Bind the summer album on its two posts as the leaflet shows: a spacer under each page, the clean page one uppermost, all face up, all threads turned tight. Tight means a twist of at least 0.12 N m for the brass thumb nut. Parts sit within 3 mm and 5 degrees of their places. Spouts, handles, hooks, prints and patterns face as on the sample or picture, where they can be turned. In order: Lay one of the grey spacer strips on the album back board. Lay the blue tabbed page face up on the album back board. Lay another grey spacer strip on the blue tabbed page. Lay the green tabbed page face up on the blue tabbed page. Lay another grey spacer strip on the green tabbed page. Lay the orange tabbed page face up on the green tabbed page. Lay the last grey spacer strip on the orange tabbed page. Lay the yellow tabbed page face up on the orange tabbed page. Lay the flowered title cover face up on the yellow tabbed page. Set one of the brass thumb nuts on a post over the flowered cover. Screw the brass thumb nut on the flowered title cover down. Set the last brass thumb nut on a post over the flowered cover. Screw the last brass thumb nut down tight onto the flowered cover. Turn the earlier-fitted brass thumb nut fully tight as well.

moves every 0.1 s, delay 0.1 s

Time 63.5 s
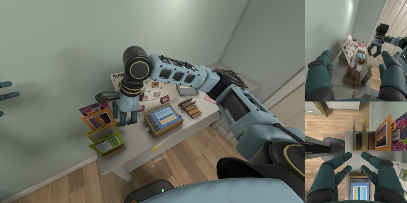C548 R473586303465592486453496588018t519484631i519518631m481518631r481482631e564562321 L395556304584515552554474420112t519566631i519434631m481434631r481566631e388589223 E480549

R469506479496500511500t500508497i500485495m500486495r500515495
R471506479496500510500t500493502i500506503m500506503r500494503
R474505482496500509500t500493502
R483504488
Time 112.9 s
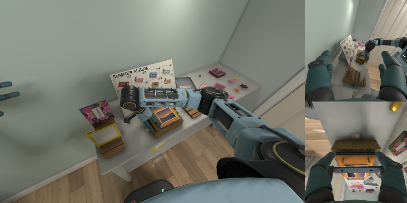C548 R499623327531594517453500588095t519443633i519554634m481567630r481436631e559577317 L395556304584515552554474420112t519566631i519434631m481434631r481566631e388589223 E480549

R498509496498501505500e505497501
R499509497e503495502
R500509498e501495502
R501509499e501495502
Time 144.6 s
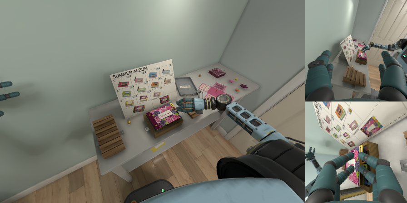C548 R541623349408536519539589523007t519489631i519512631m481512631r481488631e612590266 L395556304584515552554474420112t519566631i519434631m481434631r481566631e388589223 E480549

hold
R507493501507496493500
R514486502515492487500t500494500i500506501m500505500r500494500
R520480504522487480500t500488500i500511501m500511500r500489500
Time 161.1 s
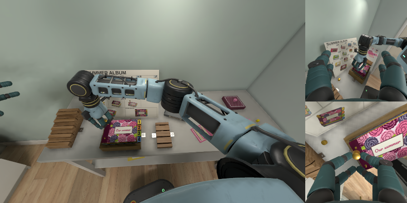C548 R445612314497600491591499460015t519485631i519516631m481508628r481493628e523564312 L396556304584515553554474420112t519566631i519434631m481434631r481566631e389589223 E480549

hold
hold
hold
R502500500
hold
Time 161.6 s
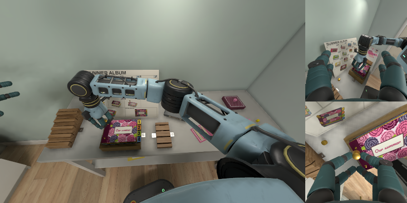C548 R445612315496600491591500459015t519485631i519516631m481508628r481493628e523564312 L396556304584515552554474420112t519566631i519434631m481434631r481566631e388589223 E480549

hold
hold
R502503501
R502507502
R502509502
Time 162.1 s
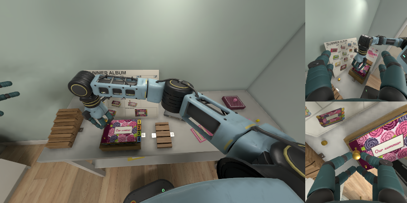C548 R445612315496600491591500459015t519485631i519516631m481508628r481493628e523564312 L396556304584515552554474420112t519566631i519434631m481434631r481566631e388589223 E480549

R502508501
R501505500
hold
hold
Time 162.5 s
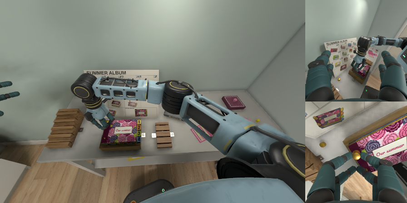C548 R445615316496600491591500459015t519485631i519516631m481508628r481493628e523566312 L396556304584515552554474420112t519566631i519434631m481434631r481566631e388589223 E480549

hold
R502500500
R502501500
R502503500
R501503499
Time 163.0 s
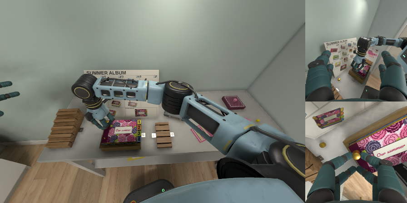C548 R445616316496600491591500459015t519485631i519516631m481508628r481493628e523566312 L396556304584515552554474420112t519566631i519434631m481434631r481566631e388589223 E480549

R501504499
R501503499
hold
hold
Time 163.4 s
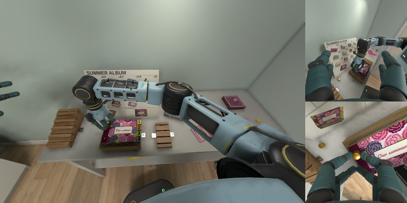C548 R445617316496600491591500459015t519485631i519516631m481508628r481493628e523566312 L396556304584515552554474420112t519566631i519434631m481434631r481566631e388589223 E480549

R502500499
hold
hold
hold
R500499500500513500500t500506499i500491497m500499500
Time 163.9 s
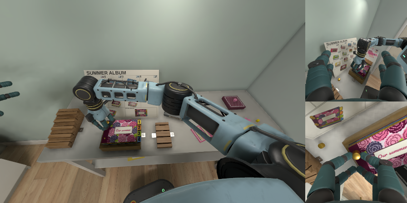C548 R445618316496600491591500459015t519485631i519516631m481508628r481493628e523567312 L396556304584515552554474420112t519566631i519434631m481434631r481566631e388589223 E480549

R498499502500528500500t500506498m500498499r500502499
R496499504500545500500i500490496e500502499
R496499506500556501500e501500501
R496499507500562501500
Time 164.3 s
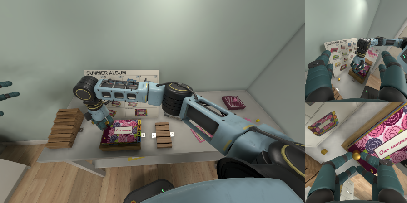C548 R444617317494600493572500430014t518486631i519516630m481507628r481493628e524567312 L396556304584515552554474420112t519566631i519434631m481434631r481566631e388589223 E480549

R498499507500565501500
R499499508500566500500
R501499508500566500500
R503499508500565500500
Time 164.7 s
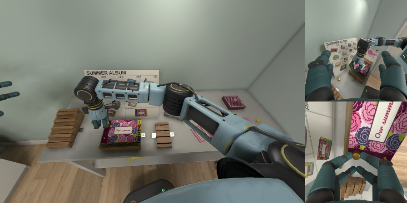C548 R442617320490600500502500400014t518486631i519516630m481507628r481493628e524568312 L396556304584515552554474420112t519566631i519434631m481434631r481566631e388589223 E480549

R505499508500565501500
R507499507500565501500
R508499506500566501500
R509499504499566500500e497503497
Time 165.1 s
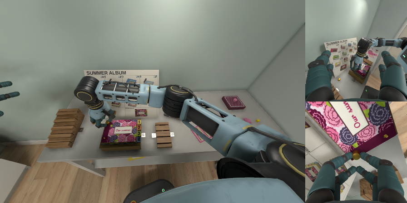C548 R444618323492599507431499427014t518486631i519516630m481507628r481493628e524571311 L396556304584515552554474420112t519566631i519434631m481434631r481566631e388589223 E480549

R509499502499566500500
R510499501500565500500
R511499499500565500500
R511499498500566501500
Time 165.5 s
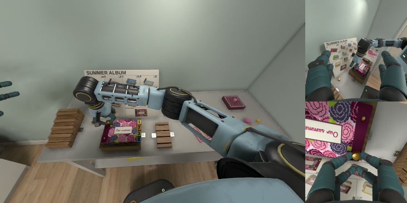C548 R447617324499600510400499497014t518486631i519516630m481507628r481493628e523572310 L396556304584515552554474420112t519566631i519434631m481434631r481566631e388589223 E480549

R510500496500566501500
R509500494500566500500e495506494
R508500492500565500500e495500497
R506499491500565500500e497494500
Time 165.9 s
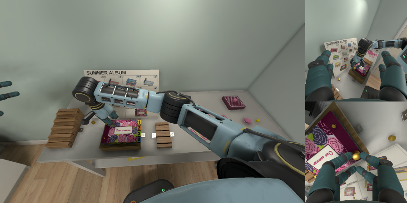C548 R450617323506600508428499569014t518486631i519516630m481507628r481493628e522575308 L396556304584515552554474420112t519566631i519434631m481434631r481566631e388589223 E480549

R505499491500565500500e499491502
R503499491500566501500e498493502
R502499491500566501500e499494502
R500499491500566501500e499498500
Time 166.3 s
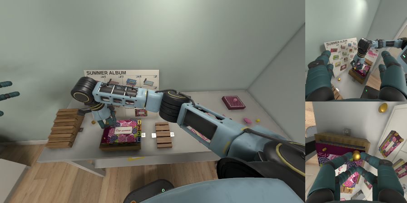C548 R451618320509600502498499600014t518486631i519516630m481507628r481493628e522573309 L396556304584515552554474420112t519566631i519434631m481434631r481566631e388589223 E480549

R498499491499566501500e498502498
R496499491499566501500e497507495
R495500492499564500500e496508494
R495500494500557500500
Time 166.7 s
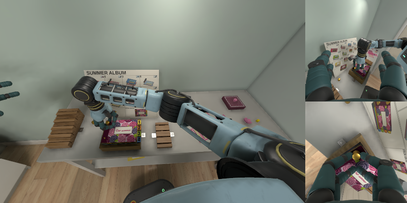C548 R450618317506600494569500572014t518486631i519516630m481507628r481493628e521575308 L396556304584515552554474420112t519566631i519434631m481434631r481566631e388589223 E480549

R496499496500546500500
R498499497500529500500
hold
hold
